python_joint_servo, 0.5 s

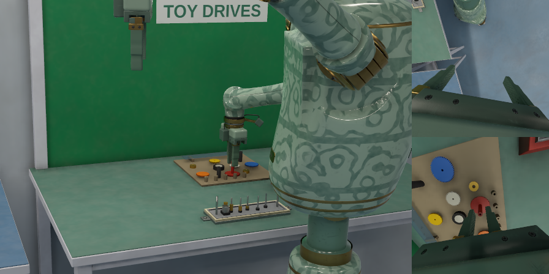R joints -26 46 28 77 80 -90 -23, 185 -630 854, 0 0 -100, -35 94 0, 24. L joints 136 42 -115 94 160 -115 84, 444 242 1336, 0 0 -100, 0 100 0, 110. Torso joints 467. Base. Camera 367 1529 1550, -4 -96 -27, -100 3 3
right.servo_j([-0.452, 0.795, 0.492, 1.349, 1.399, -1.572, -0.408])
right.gripper.move(0.024)
left.servo_j([2.366, 0.727, -2.014, 1.632, 2.784, -2.010, 1.467])
left.gripper.move(0.110)
torso.move(0.467)
base.move(0.000, 0.000, 0.000)

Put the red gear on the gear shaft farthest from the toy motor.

right.servo_j([-0.460, 0.799, 0.499, 1.361, 1.407, -1.580, -0.399])
right.gripper.move(0.000)
